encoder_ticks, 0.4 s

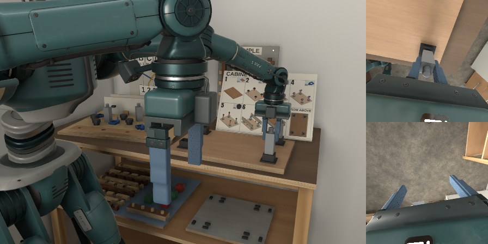R joints 100 48 -90 90 -83 98 -138, 502 -264 273, 0 0 -100, 0 100 0, 110. L joints 97 -2 125 57 63 66 38, 560 428 105, 0 0 -100, 100 -8 0, 29. Torso joints 424. Base. Camera 647 -629 462, -35 89 -29, 93 36 0
3189,2599,1022,3069,1102,3158,475,110,3156,2027,3471,2702,2768,2798,2481,29,424,0,0,2048

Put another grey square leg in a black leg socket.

3189,2599,1022,3069,1102,3158,475,110,3148,2029,3473,2698,2771,2792,2481,20,424,0,0,2048
